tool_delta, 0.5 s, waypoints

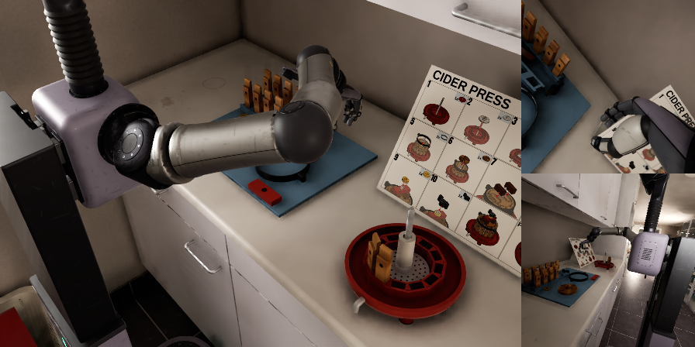R 129 694 1024, -4 100 -4, 78 6 62, 26, tips 12 20 104, 20 59 105, 6 59 105, -8 34 55. Base. Camera 868, -4 63 78, 100 7 0

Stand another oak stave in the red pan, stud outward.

R668604536494500500499t500501500r500500500 B500500500
